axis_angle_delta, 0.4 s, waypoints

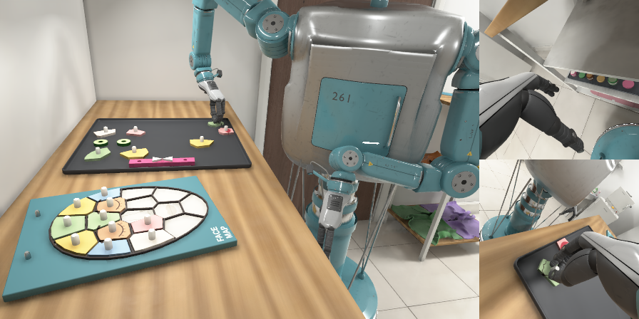R -68 -466 827, 0 0 -100, 64 77 0, 6, tips 15 36 125, 24 57 126, 6 58 126. L 267 -20 654, -14 0 -99, -99 0 14, 96, tips 15 12 123, 21 -106 124, 4 -106 125. Base. Camera 975 -53 1181, -87 -26 -42, -31 95 6

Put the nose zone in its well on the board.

right position: 0.0 -0.1 0.4; rotation: -0.91 0.05 0.42 0.1; gripper: 0.0; thumb: 0.1 0.7 -0.2; index: -0.1 -0.2 -0.1; middle: 0.0 -0.2 -0.2
left position: 0.0 0.0 0.0
base: 0.0 0.0 0.0
